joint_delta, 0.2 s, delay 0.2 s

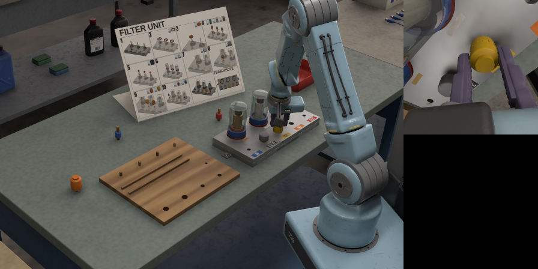R joints 68 27 -22 126 16 22 -14, 85 -433 915, -4 -19 -98, -99 15 1, 28. Torso joints 511. Base. Camera 802 1040 1918, -26 -80 -55, -96 29 4

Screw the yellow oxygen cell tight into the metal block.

R330574293456560603831490 B500500500
